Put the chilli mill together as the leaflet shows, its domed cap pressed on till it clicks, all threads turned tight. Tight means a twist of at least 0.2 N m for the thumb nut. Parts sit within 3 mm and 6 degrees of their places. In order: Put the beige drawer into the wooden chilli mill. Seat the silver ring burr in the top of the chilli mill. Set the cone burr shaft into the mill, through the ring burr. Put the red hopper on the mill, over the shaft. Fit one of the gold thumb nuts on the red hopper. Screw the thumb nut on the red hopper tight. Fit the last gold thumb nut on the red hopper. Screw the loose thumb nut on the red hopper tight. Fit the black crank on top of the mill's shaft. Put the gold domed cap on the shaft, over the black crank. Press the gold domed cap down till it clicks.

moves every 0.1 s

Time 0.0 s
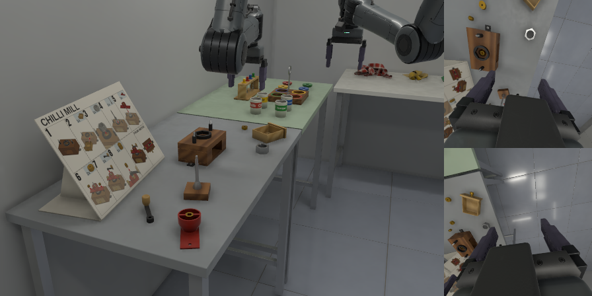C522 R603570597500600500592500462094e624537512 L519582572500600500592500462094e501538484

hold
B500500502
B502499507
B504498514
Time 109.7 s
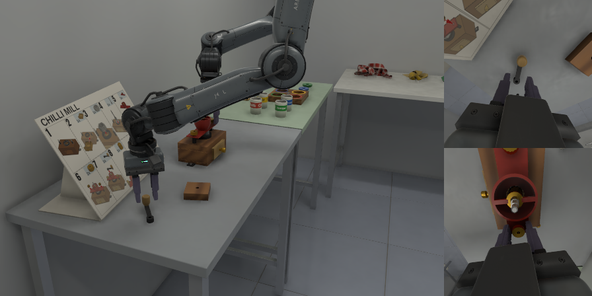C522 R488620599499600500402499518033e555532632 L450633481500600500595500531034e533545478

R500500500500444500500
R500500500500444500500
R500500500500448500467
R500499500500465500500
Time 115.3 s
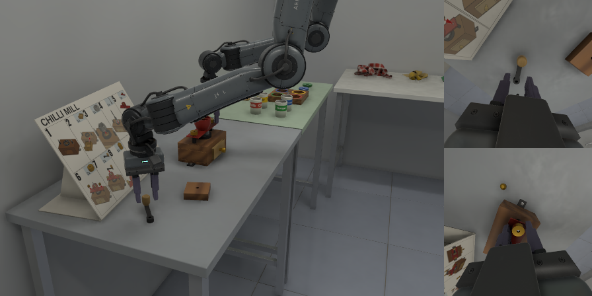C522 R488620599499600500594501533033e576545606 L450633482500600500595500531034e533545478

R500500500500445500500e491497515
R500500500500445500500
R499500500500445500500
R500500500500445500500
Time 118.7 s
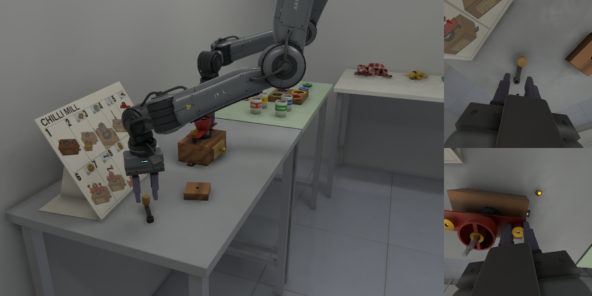C522 R488621599500600500518500598024e568541618 L450633482500600500595500531034e533545478

R501500499499555500500
R501500499499555500500
R500500499499555500500
R500500499499551500500
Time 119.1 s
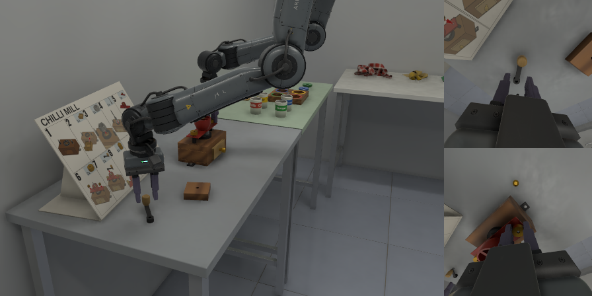C522 R488621599500600500585500553024e574544610 L450633482500600500595500531034e533545478

R500500498499532500500
hold
R500500498500501500500
hold
hold
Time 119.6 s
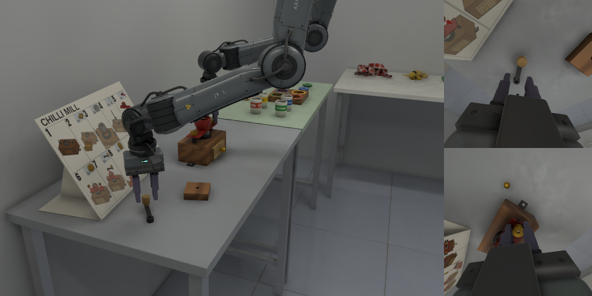C522 R488621599500600500593500536024e576545607 L450633482500600500595500531034e533545478

R500500498500511500500
R500500498500523500500
R500500498500528500500
R500500498499529500500
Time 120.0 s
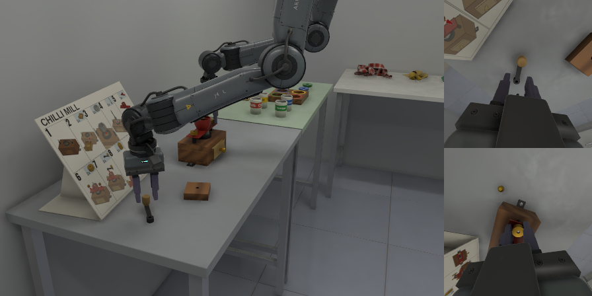C522 R488621599500600500600500508024e576545606 L450633482500600500595500531034e533545478

R500500498499529500500
R500500499500528500500
R500500500500489500500
R500500501500477500500
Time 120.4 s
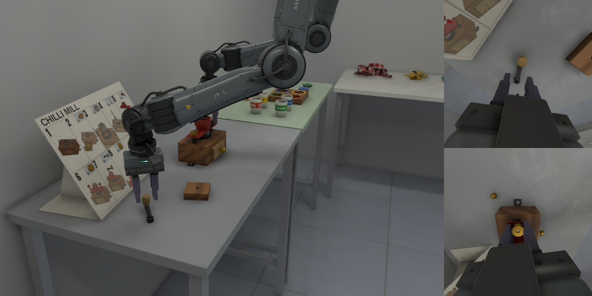C522 R488621599500600499599500488025e577545604 L450633481500600500595500531034e533545478

hold
hold
hold
R500500501500508500500
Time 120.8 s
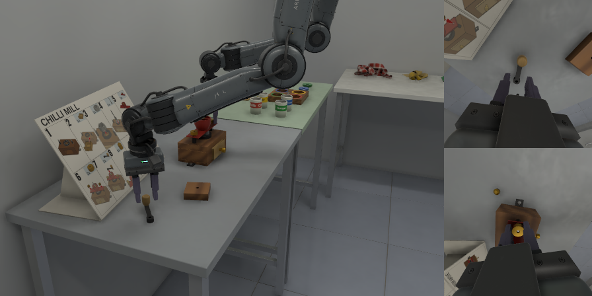C522 R488621599500600499600500496024e577545604 L450633481500600500595500531034e533545478

R500500501500517500500
R500500500500521500500
R500500499500520500500
R500500499501515500500
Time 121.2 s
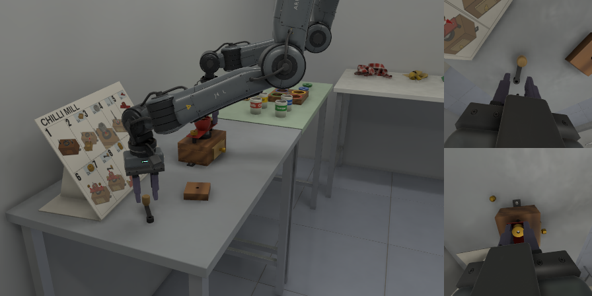C522 R488621599500600499594500467024e577545602 L450633482500600500595500531034e533545478

R500500500501510500500
R500500500500508500500
R500500500499507500500
R500500500500507500500
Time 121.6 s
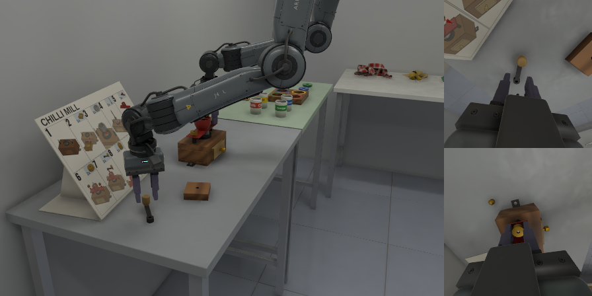C522 R488621599500600499590500456024e577545601 L450633482500600500595500531034e533545478

R500500500500507500500
R500500500500505500500
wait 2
R500500500500501500514
hold
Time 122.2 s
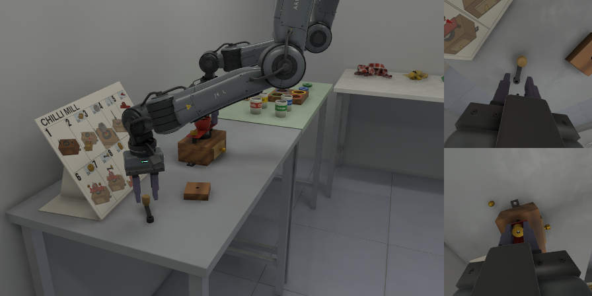C522 R488621599500600500588500452024e577545601 L450633482500600500595500531034e533545478

hold
hold
hold
hold
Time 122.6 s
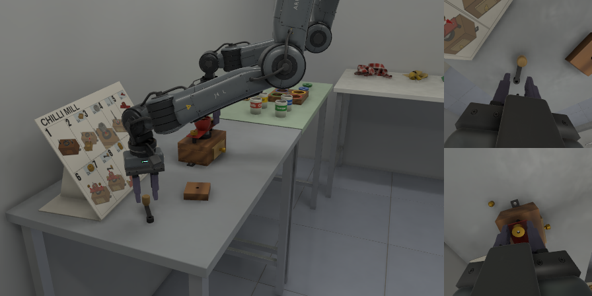C522 R488621599500600500587500451038e577545601 L450633482500600500595500531034e533545478

R500493500 L500505500
R500482500 L500513500500501500500
R501477509500499500488 L501518499
R503480525500498500500 L500519499
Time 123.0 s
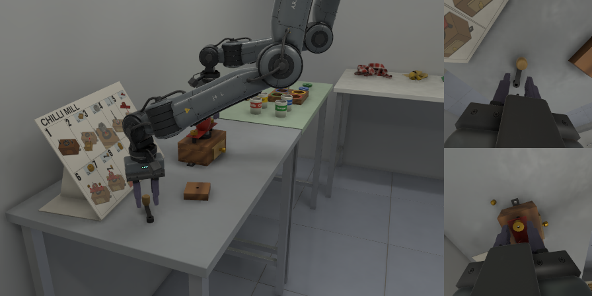C522 R489614601499600500588500452038e578546602 L450638481500600500595500530034e531545477

R504493540500498500500 L500518500
R504511549500497500500 L499516501
R504522552501497500500 L500511500500500500466
R504525552501497500500 L500505500
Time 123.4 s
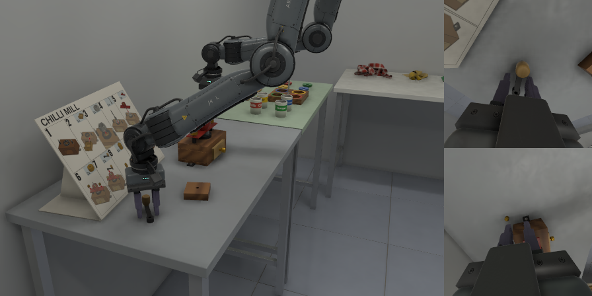C522 R491617621500600500590500455026e579546606 L450645481500600500595500530034e527544477

R504525552500497500500e490497519
R505525551500497500500
R505524551501497500500
R505523548500497500500
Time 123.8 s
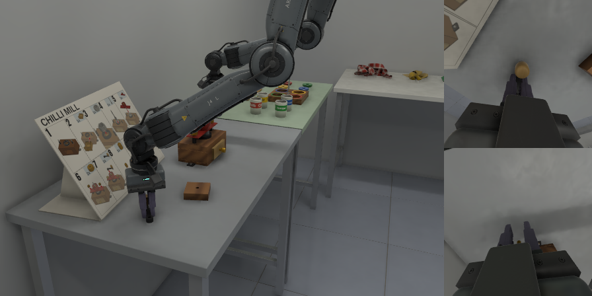C522 R493628643500600500592500460026e573544614 L450645482500600500595500530011e527544477

R504519541500498500500
R502514529
R501508516501499500500
R501503506
